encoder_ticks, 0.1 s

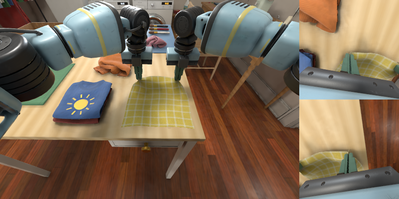R joints 135 15 -98 62 99 -89 46, 651 -112 848, 2 -1 -100, -1 -100 1, 2. L joints 132 6 -93 52 -84 91 -135, 657 54 849, 2 0 -100, -1 -100 0, 2. Torso joints 272. Base. Camera 234 1 1170, 67 1 -75, 2 -100 0
3579,2221,931,2753,3176,1039,2576,2,3547,2111,987,2638,1087,3086,517,2,272,0,0,2048

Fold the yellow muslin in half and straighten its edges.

3610,2255,922,2841,3175,1057,2629,0,3568,2153,992,2739,1081,3077,576,1,274,0,0,2048
